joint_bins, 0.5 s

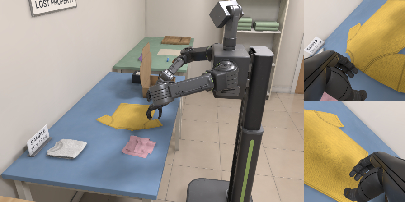R joints 71 51 -97 119 30 -73 89, 489 -175 87, -1 0 -100, 99 -13 -1, 24, tips 12 21 104, 18 58 106, 4 58 105, -11 59 102, -23 60 92. L joints 82 29 -113 123 31 -81 108, 432 45 87, 0 0 -100, -100 0 0, 36, tips 12 -15 104, 17 -64 105, 4 -63 105, -10 -64 102, -23 -65 91. Torso joints 754. Base. Camera 197 1368 821, 17 -89 -42, -98 -18 -1

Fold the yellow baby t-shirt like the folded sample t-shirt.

128 127 128 128 128 126 128 78 128 128 128 128 128 128 128 128 128 128 128 128 128 128 128 128 130 128 129 127 129 128 113 128 128 128 128 128 128 128 128 128 128 128 128 128 128 128 128 135 72 127
